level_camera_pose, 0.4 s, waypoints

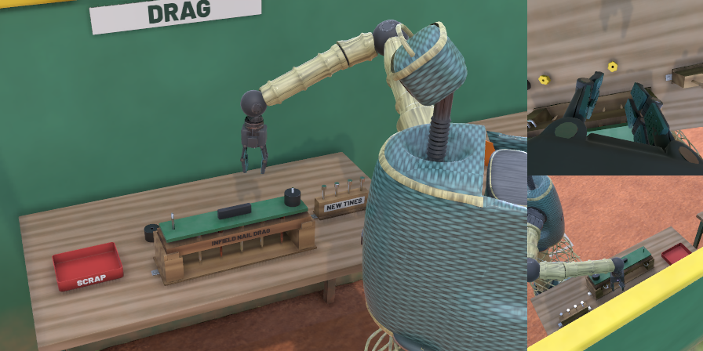R -36 1142 2003, 0 100 0, 99 0 -12, 48. Camera 2116, 0 51 86, 100 0 0
R491785751500600500599500488048

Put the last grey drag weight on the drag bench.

R510775730501600500596499471074
